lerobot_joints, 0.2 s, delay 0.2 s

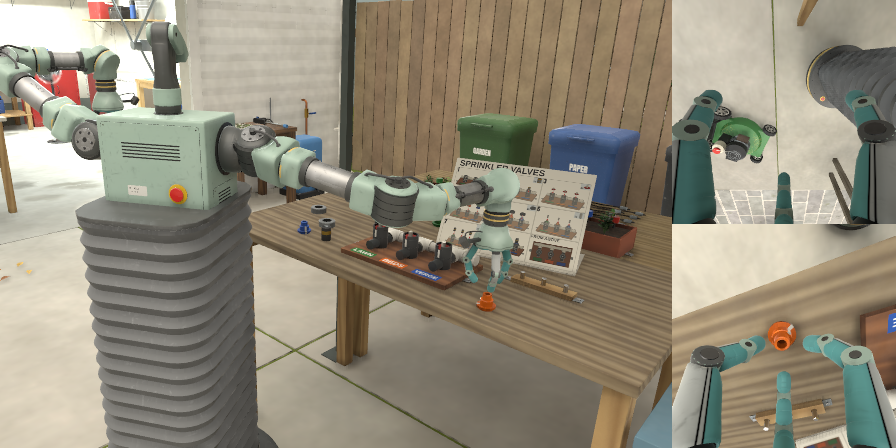R joints 119 114 -109 66 -140 113 85, 115 -782 75, 0 1 -100, 98 20 1, 50, tips 0 -33 147, 29 17 147, -29 16 146. L joints -10 117 26 120 -95 108 -86, 333 384 314, 0 0 -100, 0 -100 0, 142, tips 0 82 147, 71 -41 147, -71 -41 147. Torso joints 400. Base. Camera -1198 -711 644, 92 22 -32, 24 -97 2
{"right_j1.pos": 118.8, "right_j2.pos": 113.5, "right_j3.pos": -109.0, "right_j4.pos": 66.1, "right_j5.pos": -139.8, "right_j6.pos": 113.0, "right_j7.pos": 85.4, "right_grip.pos": 35, "right_thumb_x.pos": 0.0, "right_thumb_y.pos": -32.8, "right_thumb_z.pos": 146.6, "right_index_x.pos": 28.9, "right_index_y.pos": 16.6, "right_index_z.pos": 146.7, "right_middle_x.pos": -28.6, "right_middle_y.pos": 16.3, "right_middle_z.pos": 146.3, "left_j1.pos": -10.0, "left_j2.pos": 116.5, "left_j3.pos": 26.0, "left_j4.pos": 120.2, "left_j5.pos": -94.5, "left_j6.pos": 107.6, "left_j7.pos": -86.0, "left_grip.pos": 100, "left_thumb_x.pos": 0.0, "left_thumb_y.pos": 82.0, "left_thumb_z.pos": 146.6, "left_index_x.pos": 71.1, "left_index_y.pos": -41.1, "left_index_z.pos": 146.5, "left_middle_x.pos": -71.1, "left_middle_y.pos": -41.0, "left_middle_z.pos": 146.5, "t1.pos": 400.0, "forward.pos": 0.0, "left.pos": 0.0, "turn_left.pos": 0.0}

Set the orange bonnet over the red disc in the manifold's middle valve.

{"right_j1.pos": 123.4, "right_j2.pos": 114.3, "right_j3.pos": -112.1, "right_j4.pos": 65.3, "right_j5.pos": -142.4, "right_j6.pos": 112.9, "right_j7.pos": 109.3, "right_grip.pos": 35, "right_thumb_x.pos": 0.0, "right_thumb_y.pos": -32.7, "right_thumb_z.pos": 146.7, "right_index_x.pos": 28.8, "right_index_y.pos": 16.5, "right_index_z.pos": 146.8, "right_middle_x.pos": -28.5, "right_middle_y.pos": 16.2, "right_middle_z.pos": 146.3, "left_j1.pos": -10.0, "left_j2.pos": 116.5, "left_j3.pos": 26.0, "left_j4.pos": 120.2, "left_j5.pos": -94.6, "left_j6.pos": 107.6, "left_j7.pos": -86.0, "left_grip.pos": 100, "left_thumb_x.pos": 0.0, "left_thumb_y.pos": 82.0, "left_thumb_z.pos": 146.6, "left_index_x.pos": 71.1, "left_index_y.pos": -41.1, "left_index_z.pos": 146.5, "left_middle_x.pos": -71.1, "left_middle_y.pos": -41.0, "left_middle_z.pos": 146.5, "t1.pos": 400.0, "forward.pos": 0.1, "left.pos": 0.0, "turn_left.pos": 0.0}
